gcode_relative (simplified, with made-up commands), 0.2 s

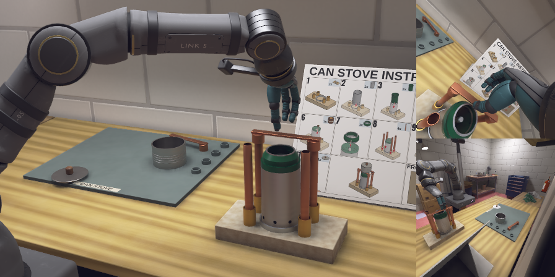R 493 -360 231, 4 3 -100, 100 -9 4, 34, tips 13 16 105, 18 63 105, 3 63 105. Base. Camera -420 -670 573, 83 43 -36, 44 -90 -5

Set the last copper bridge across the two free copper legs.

G91 G1 X28.9 Y34.7 Z4.0 A1.5 B-0.5 C-3.5 S40.7
